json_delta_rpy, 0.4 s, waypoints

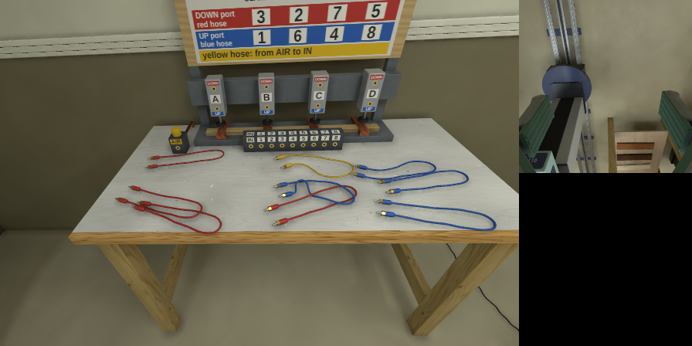R 597 -367 428, 0 0 -100, 0 -100 0, 96. Base. Camera 666 -235 563, 78 5 -62, 3 -100 -5

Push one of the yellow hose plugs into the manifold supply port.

{"arm": {"position": {"x": 0.6, "y": 0.0, "z": 0.0}}, "base": {"forward": 35.1, "left": 0.0, "turn_left": 0.0}}
